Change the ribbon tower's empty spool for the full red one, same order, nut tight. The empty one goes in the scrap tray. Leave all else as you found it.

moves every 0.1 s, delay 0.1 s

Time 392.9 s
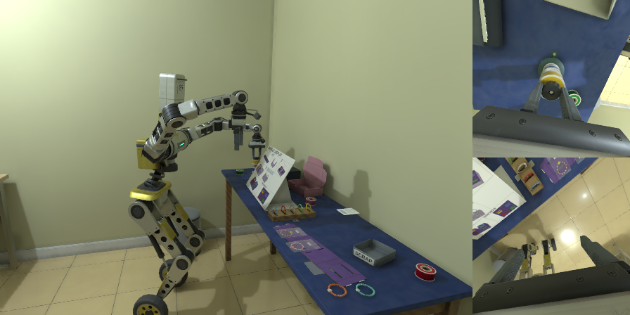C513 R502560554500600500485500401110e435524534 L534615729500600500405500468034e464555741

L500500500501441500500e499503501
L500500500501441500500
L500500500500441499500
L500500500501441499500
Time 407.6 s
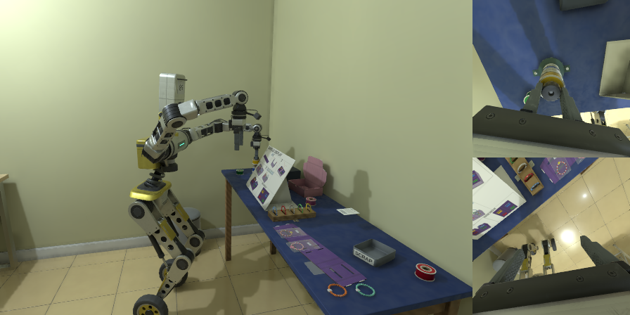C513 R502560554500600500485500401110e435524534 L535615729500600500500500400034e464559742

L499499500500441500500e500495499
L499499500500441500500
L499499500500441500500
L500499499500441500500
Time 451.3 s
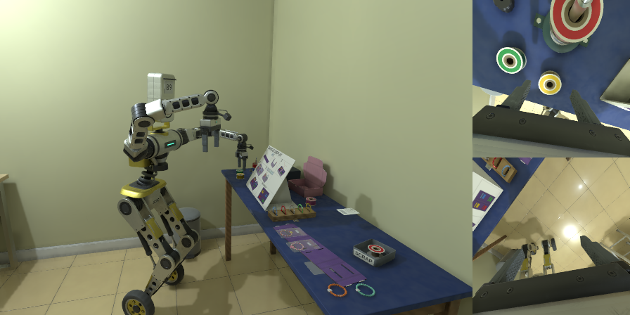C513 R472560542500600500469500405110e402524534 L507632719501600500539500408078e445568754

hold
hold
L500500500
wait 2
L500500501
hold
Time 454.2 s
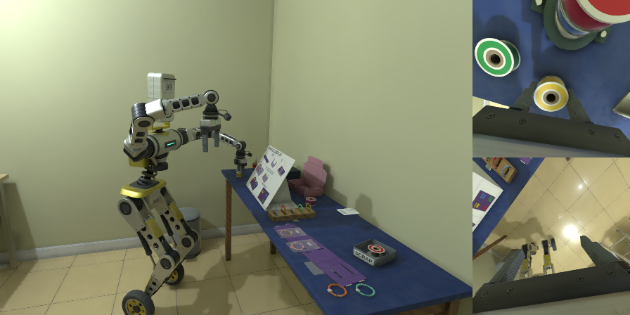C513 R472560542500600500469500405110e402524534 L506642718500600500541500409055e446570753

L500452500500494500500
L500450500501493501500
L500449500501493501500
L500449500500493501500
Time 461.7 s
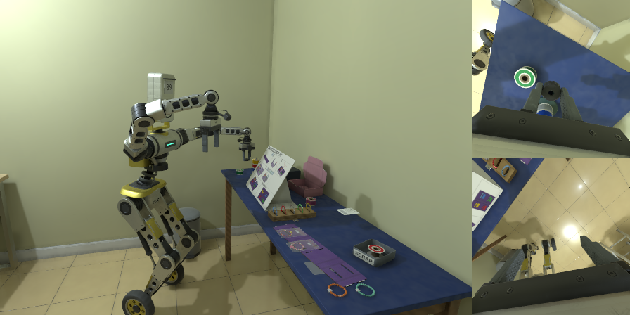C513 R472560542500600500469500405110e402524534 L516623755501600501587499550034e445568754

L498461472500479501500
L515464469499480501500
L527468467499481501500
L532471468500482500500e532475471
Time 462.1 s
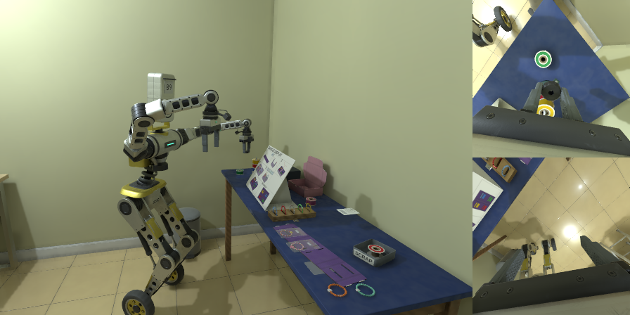C513 R472560542500600500469500405110e402524534 L519606743500600500567500574034e446565753

L533474469501483500500
L531478471500483499500
L521496479500485499500
L511511490500488499500
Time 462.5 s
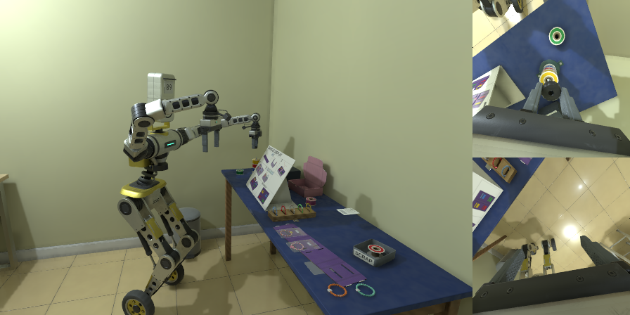C513 R472560542500600500469500405110e402524534 L532596730500600500545500589034e461555739

L504512497500493500500
hold
hold
hold
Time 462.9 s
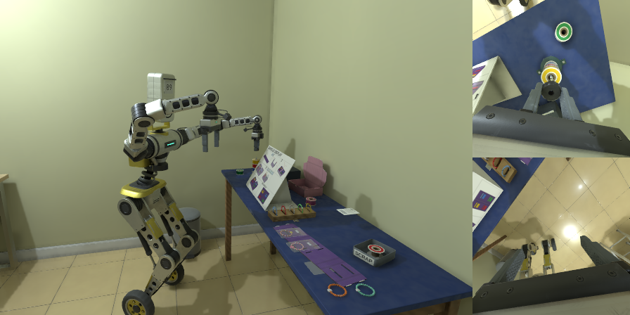C513 R472560542500600500469500405110e402524534 L534599729500600501537500593034e464556736

L501506501
L501513501
L500520501
L500522500
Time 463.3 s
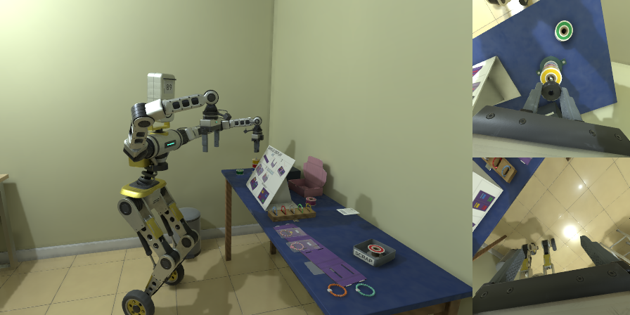C513 R472560542500600500469500405110e402524534 L535603729500600501537500593034e464557737

L500520500
L500516500499504500500
L500511500499525500500
L500506500500547500500
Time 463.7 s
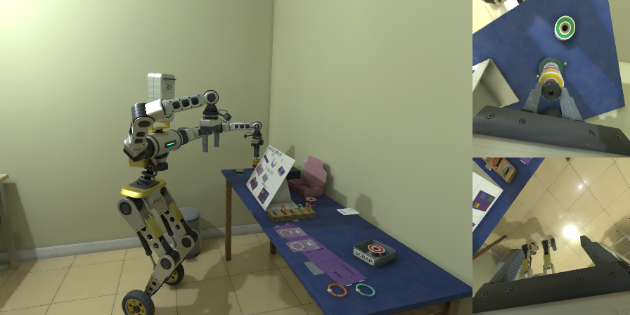C513 R472560542500600500469500405110e402524534 L534611729500600500544500590034e463560738

L500504500500557500500
L500504500500558500500
L500505500500558500500e498500501
L500504500500559500500e500499500
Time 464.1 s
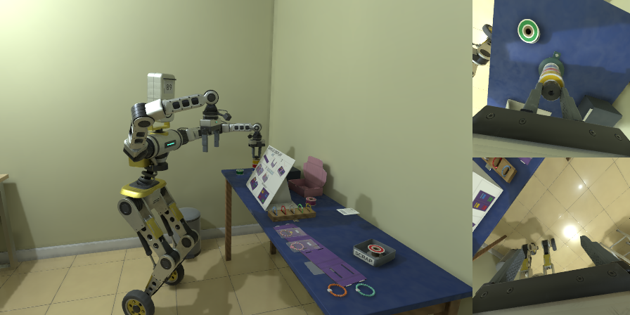C513 R472560542500600500469500405110e402524534 L534613729500600500597500526034e463562738

L500503500500559500500e501501500
L500503500500559500500
L500502500500559500500
L500502500500559500500
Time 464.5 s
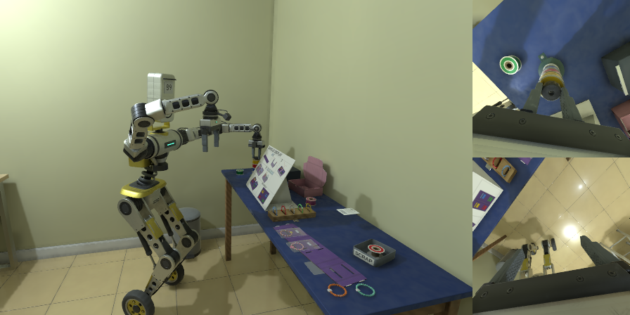C513 R471560542500600500469500405110e402524534 L534614729500600500580500441034e463562739

L500502500500559500500
L500502500500559500500
L500502500500559500500
L500502500501559500500e501499500
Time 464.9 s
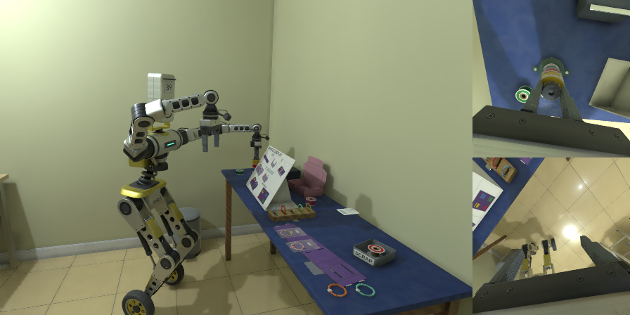C513 R472560542500600500469500405110e402524534 L534614729500600500504500400034e463563739

L500502500501559500500
L500502500501559500500
L500502500501559501500
L500502500501559501500
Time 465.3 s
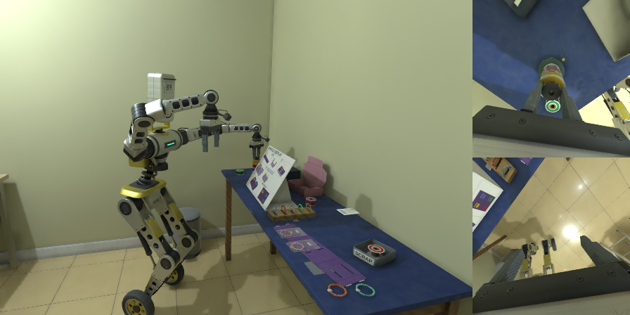C513 R472560542500600500469500405110e402524534 L534614729500600500424500435034e463563739

L500502500500559500500
L500502500500559500500e501497500
L500502500500559501500
L500502500500559501500
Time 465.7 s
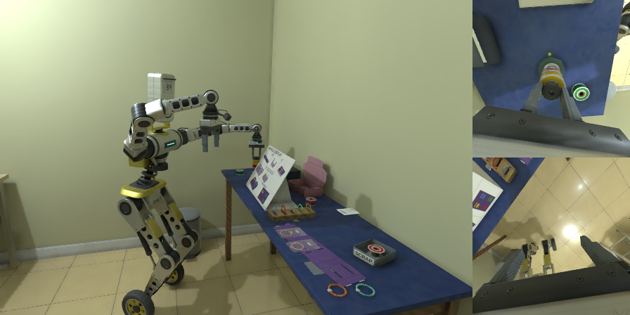C513 R471560542500600500469500405110e402524534 L534615729500600500402500518034e463563739

L500502500500559500500
L500502500501559500500
L500502500501559501500
L500502500501555501500
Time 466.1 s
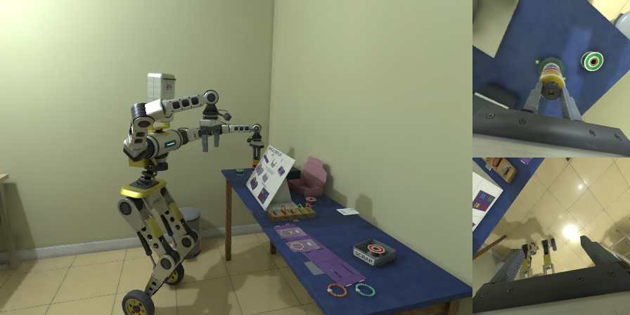C513 R472560542500600500469500405110e402524534 L534615729501600500453500588034e463563739

L500502500501534501500
hold
L500502500501502500500
hold
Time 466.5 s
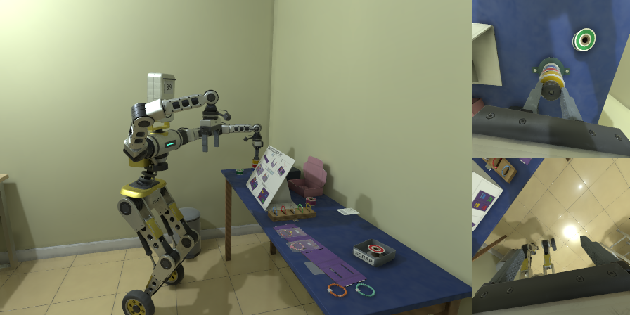C513 R472560542500600500469500405110e402524534 L534615729500600500493500600034e463564739

hold
L500502500500500500513
hold
hold
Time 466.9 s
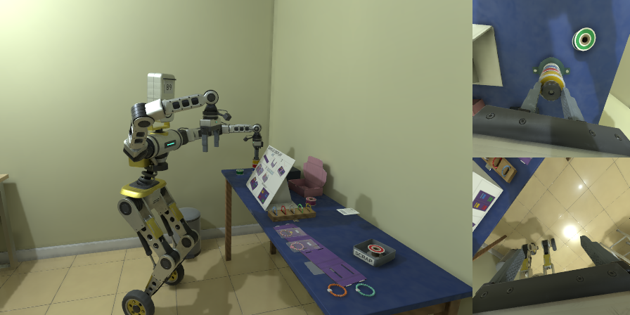C513 R472560542500600500469500405110e402524534 L534615729500600499494501600048e463564739

L500500500501499500500
L500500500501495500500
L500500500500475500500
L500500500500453500500
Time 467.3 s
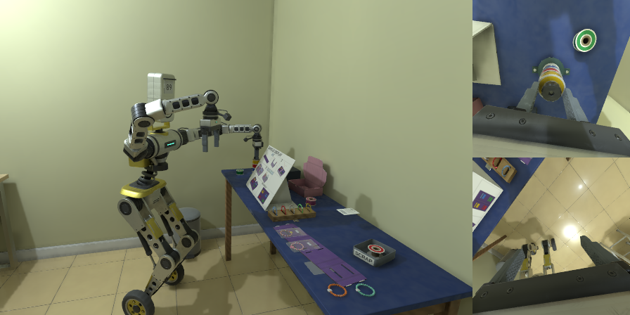C513 R472560542500600500469500405110e402524534 L534615729500600500485500599047e463564739

L500499500500443500500e500496499
L500499500500442500500
L500499500500442499500
L500501500500442499500
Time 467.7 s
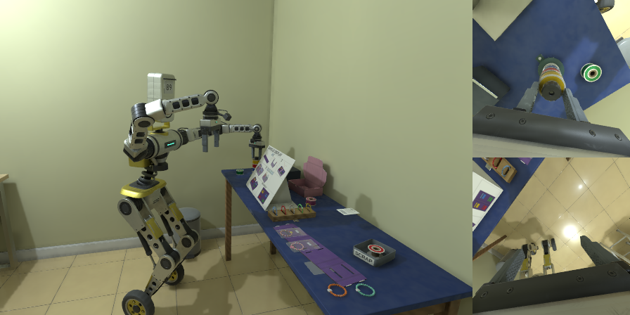C513 R472560542500600500469500405110e402524534 L534615729500600500416500554047e463563739

L500501500500441500500
L500500500500441500500
L500499500500442499500e498497501
L500500500500442499500
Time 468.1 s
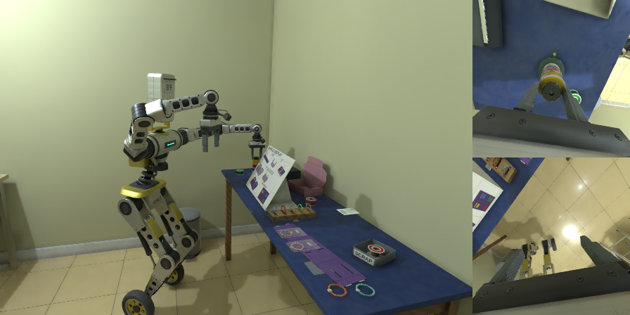C513 R472560542500600500469500405110e402524534 L534615729500600501405500469047e463564739

L500500500500441500500
L500500500500441500500
L500500500500442499500
L500500500500442499500
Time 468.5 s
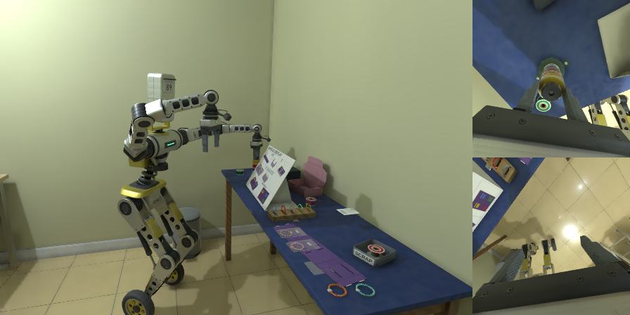C513 R472560542500600500469500405110e402524534 L534615729500600500465500406047e463563739

L500500500500441500500e499495499
L500500500500441500500
L500499500500442499500
L500500500500442499500
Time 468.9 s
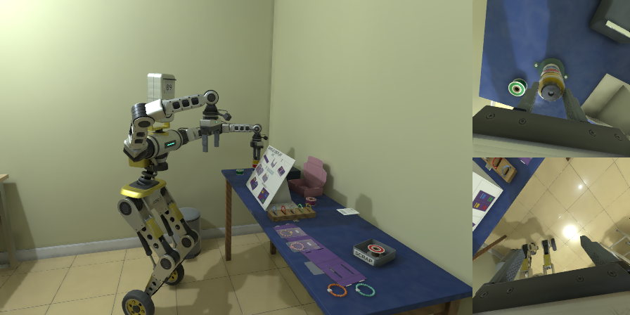C513 R472560542500600500469500405110e402524534 L534615729500600500551500414047e463562738

L500500500500441500500
L500500500500441500500
L500500500500442500500
L500500500500442500500
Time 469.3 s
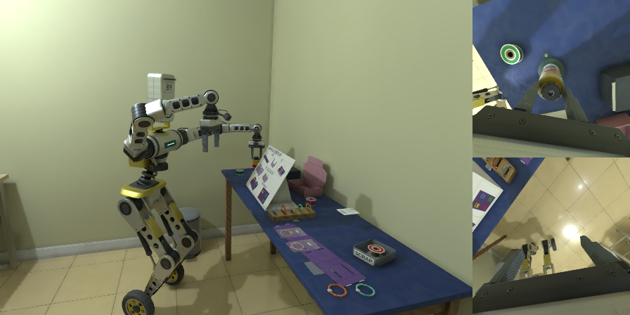C513 R472560542500600500469500405110e402524534 L534615729500600500599500485047e463562739

L500500500500441499500
L500500500500441499500e498496501
L500500500500442500500
L500499500500446500500
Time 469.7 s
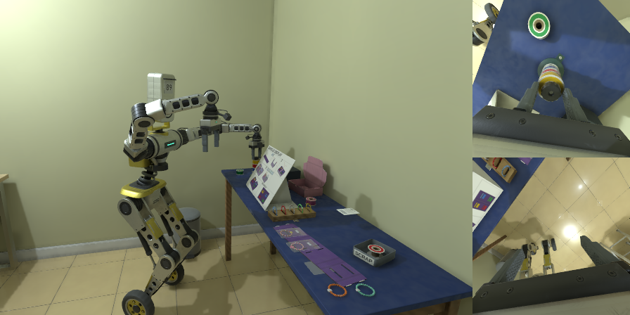C513 R472560542500600500469500405110e402524534 L534615729500600500573499568047e463562739

L499500500500466500500
hold
hold
L500500500499500500500
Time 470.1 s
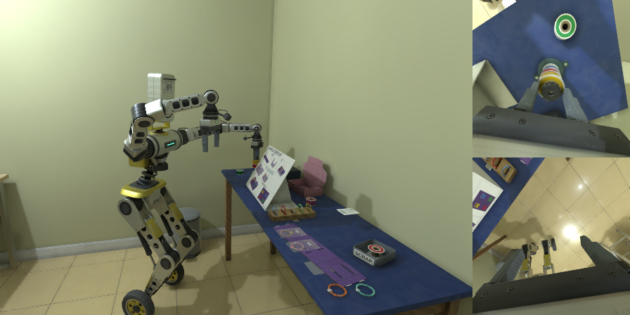C513 R472560542500600500469500405110e402524534 L534615729500600501540499592047e463561739

hold
L500500500500500500473
hold
hold
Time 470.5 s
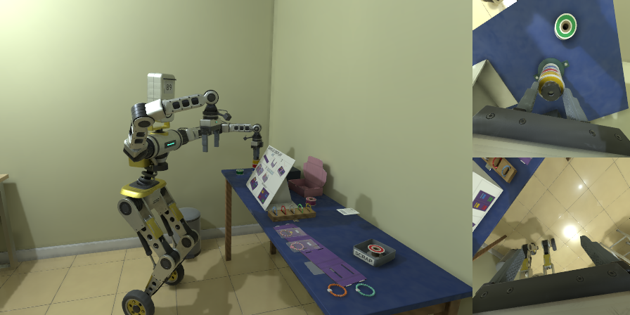C513 R472560542500600500469500405110e402524534 L534615729500600500540500592035e463561739

hold
L500500500500504500500
L501500500500525500500
L501500500500547500500
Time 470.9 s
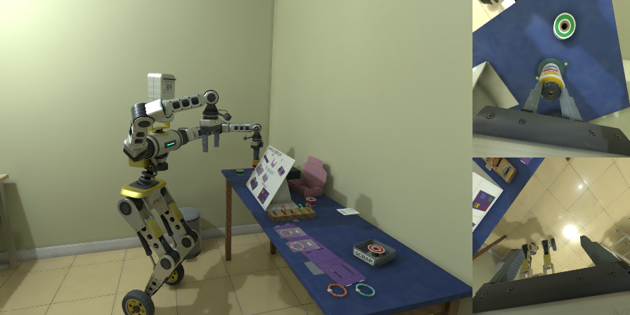C513 R472560542500600500469500405110e402524534 L534615729500600500547500588034e463561739

L501500500500557500500
L500500500500559500500
L500500500500559500500
L500500500500559500500e502497499
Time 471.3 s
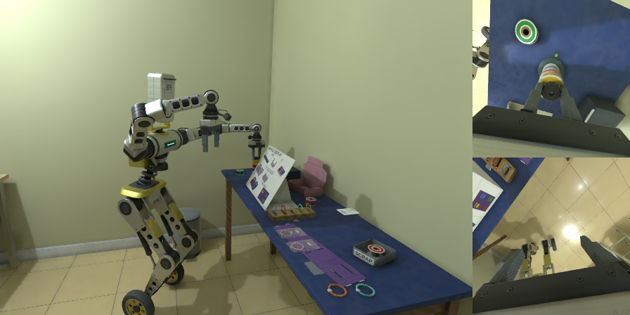C513 R472560542500600500469500405110e402524534 L534615729500600500597500523034e463562739

L500500500500559500500
L500500500500559500500
L500500500500559500500
L500500500501559500500
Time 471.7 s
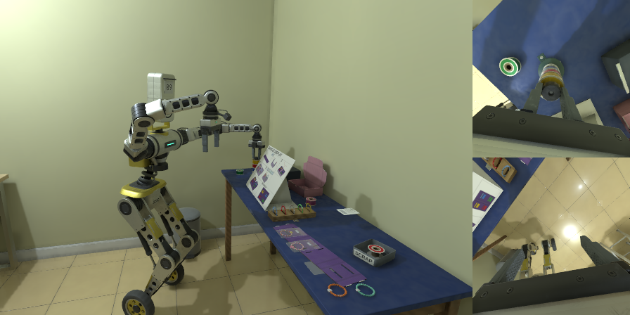C513 R472560542500600500469500405110e402524534 L534615729500600500578499438034e463562739

L500500500501559500500
L500500500501559500500
L500500500501558500500
L500500500501558500500
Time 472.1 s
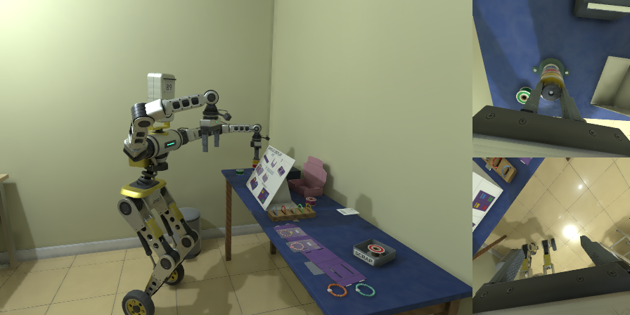C513 R472560542500600500469500405110e402524534 L535615729500600499500499400034e463563739

L500500500501559500500e501497499
L500500500501559500500
L500500501501559500500
L500500501501559500500
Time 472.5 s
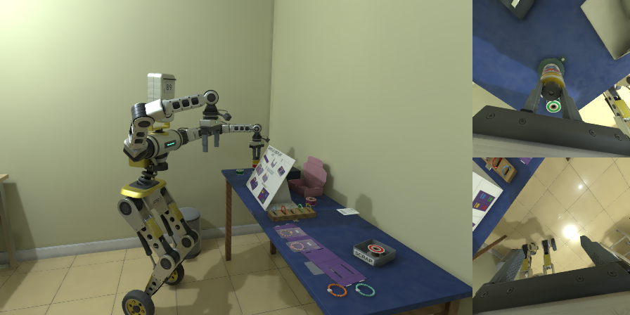C513 R472560542500600500469500405110e402524534 L534615729500600500422500437034e463563739

L500500501500559500500
L500500501500559500500
L500500501500559500500
L500500501500559500500
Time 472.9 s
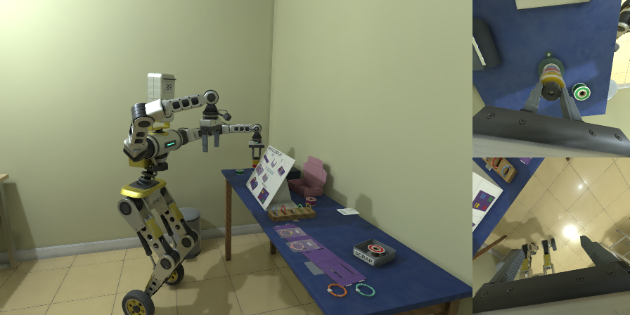C513 R472560542500600500469500405110e402524534 L534615729500600500402500522034e463564739

L500500501500559500500e500498500
L501500501500559500500
L501500501500558500500
L501500500500554500500
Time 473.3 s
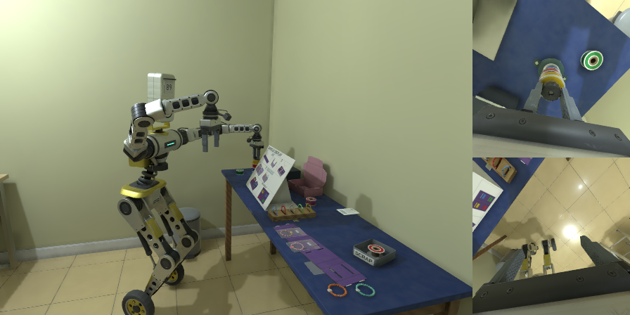C513 R472560542500600500469500405110e402524534 L534615729500600500456500590034e463564739

L501500500500534500500
L501500500500512500500
hold
hold
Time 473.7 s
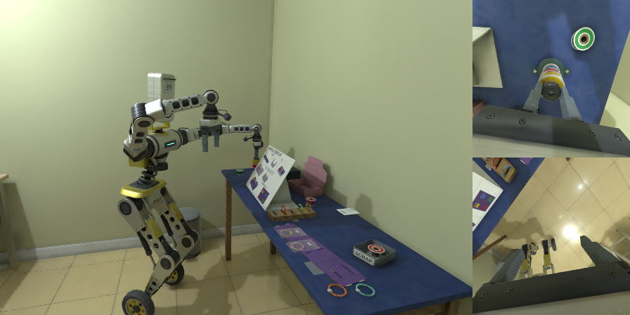C513 R472560542500600500469500405110e402524534 L534615729500600500496500600034e463564739

L501500500500500500514
hold
hold
hold
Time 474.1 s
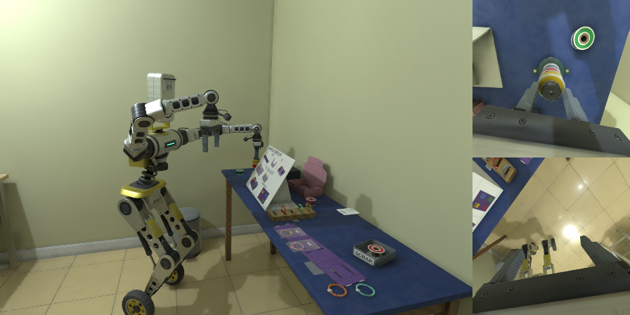C513 R472560542500600500469500405110e402524534 L535615729500600500496500600048e463564739

L500500500500495500500
L500500500500475500500
L500500500500453500500
L500500500500443500500e499497500
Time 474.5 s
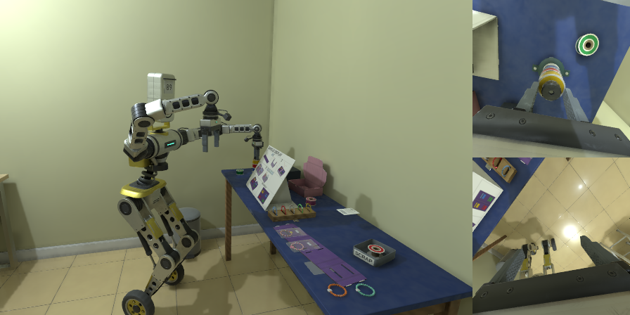C513 R472560542500600500469500405110e402524534 L535615729500600500470500595048e463564739

L500500500500441500500
L500500500500441499500
L500501500500441500500
L500500500500441500500
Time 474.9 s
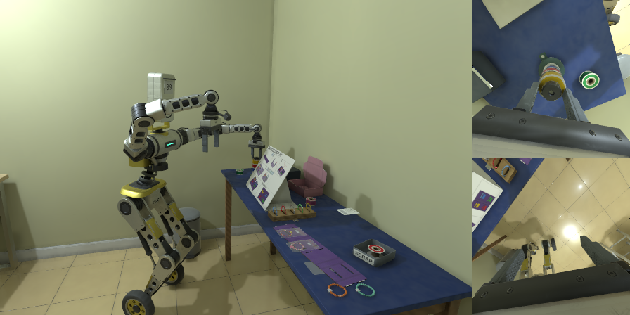C513 R472560542500600500469500405110e402524534 L535615729500600500407500537048e463563739

L500500500500442500500
L500500500500442500500e498497500
L500500500500441500500
L500499500500441500500
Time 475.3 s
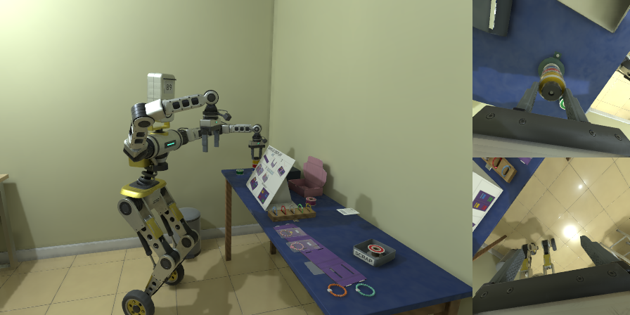C513 R472560542500600500469500405110e402524534 L535615729500600500413500450048e463563739

L500500500500441500500
L500500500500441500500
L500500500500441500500
L500500500501441500500e498497500
